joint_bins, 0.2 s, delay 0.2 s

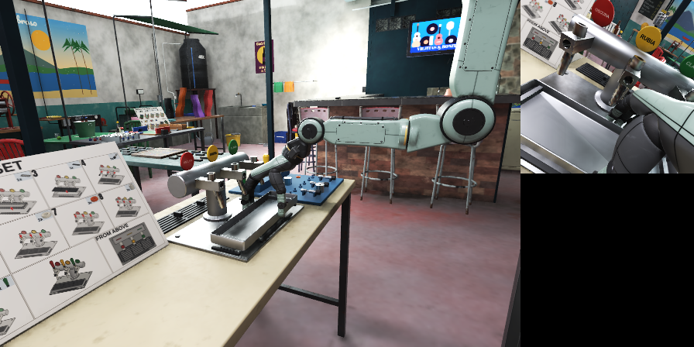R joints -10 -3 95 4 -53 7, 556 129 828, 2 15 -99, 100 8 3, 93, tips 19 0 149, 27 112 150, 6 113 150, -16 113 145. Torso joints 768. Base. Camera 107 826 1149, 53 -81 -25, -84 -54 -4

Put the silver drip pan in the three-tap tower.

127 128 127 126 130 130 173 128 128 128 128 128 128 128 128 128 128 128 128 128 128 128 128
